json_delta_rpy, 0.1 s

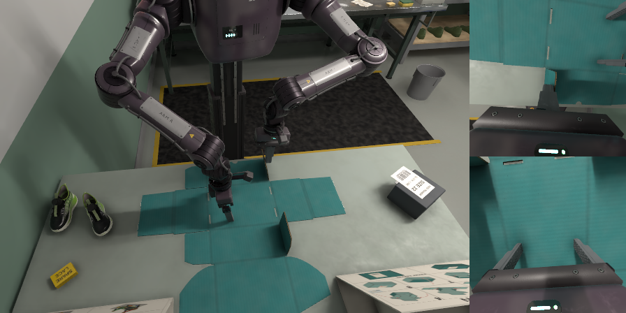R 479 -153 16, 3 15 -99, 98 -17 0, 105. L 380 23 83, 16 -10 -98, -18 -98 7, 0. Base. Camera 974 -271 839, -63 18 -75, 28 96 -1

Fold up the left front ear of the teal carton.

{"right": {"position": {"x": -0.1, "y": 0.5, "z": 0.1}}, "left": {"position": {"x": -2.1, "y": -12.2, "z": -8.8}, "rotation": {"roll": -3.5, "pitch": 0.5, "yaw": 0.0}}}
